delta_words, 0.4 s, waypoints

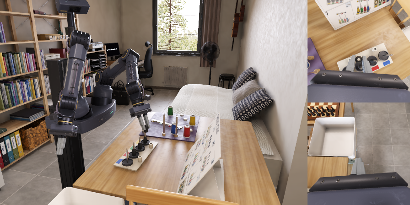R -420 511 855, -9 85 -52, -98 0 17, 0. L -42 491 1075, 31 88 -35, -76 0 -65, 21. Base. Camera 1465, 0 31 95, 100 0 0

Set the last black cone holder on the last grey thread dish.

R right 0 open 1 L left 94 down 27 near 117 cw 7 close 11 B500500500
